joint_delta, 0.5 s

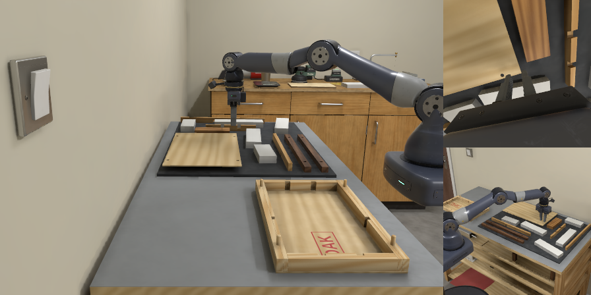R joints 32 75 16 0 89 -30, 636 -358 75, 0 0 -100, -3 -100 0, 22. Torso joints 514. Base. Camera 707 1198 409, -2 -96 -27, -100 1 1

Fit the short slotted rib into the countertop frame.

B503401500
